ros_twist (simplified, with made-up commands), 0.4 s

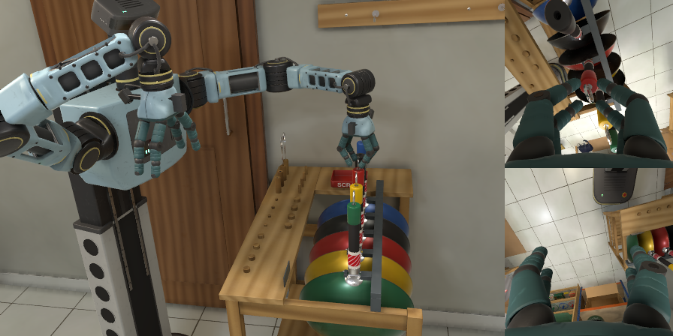R 369 -272 493, 0 0 -100, 0 100 0, 112, tips 19 -66 131, 19 66 131, -19 66 131, -19 -66 131. L 564 302 268, 0 0 -100, 99 -14 0, 21, tips 19 19 131, 19 -19 131, -19 -17 131, -19 18 131. Base. Camera 947 -973 847, -45 80 -40, 88 46 -8

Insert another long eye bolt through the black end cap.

right_twist: {linear: {x: 0.000, y: 0.000, z: 0.000}, angular: {x: 0.00, y: 0.00, z: 0.00}}
right_gripper: {position: 0.112}
right_thumb: {thumb_x: 0.000, thumb_y: 0.000, thumb_z: 0.000}
right_index: {index_x: 0.000, index_y: 0.000, index_z: 0.000}
right_middle: {middle_x: 0.000, middle_y: 0.000, middle_z: 0.000}
right_ring: {ring_x: 0.000, ring_y: 0.000, ring_z: 0.000}
left_twist: {linear: {x: -0.014, y: 0.013, z: 0.086}, angular: {x: 0.00, y: 0.00, z: 0.02}}
left_gripper: {position: 0.024}
left_thumb: {thumb_x: 0.000, thumb_y: 0.000, thumb_z: 0.000}
left_index: {index_x: 0.000, index_y: 0.007, index_z: -0.001}
left_middle: {middle_x: 0.000, middle_y: 0.000, middle_z: 0.000}
left_ring: {ring_x: 0.000, ring_y: -0.003, ring_z: -0.001}
cmd_vel: {linear: {x: 0.000, y: 0.000}, angular: {z: 0.000}}
